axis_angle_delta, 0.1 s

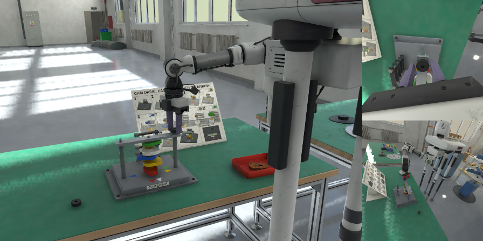R 664 89 1007, 0 1 -100, -99 -12 0, 38. Base. Camera -263 643 1383, 81 -51 -30, -54 -84 -2

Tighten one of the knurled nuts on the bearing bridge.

position: 0.0 0.0 0.0; rotation: -0.01 0.01 1.00 16.8; gripper: 4.2
base: 0.0 0.0 0.0
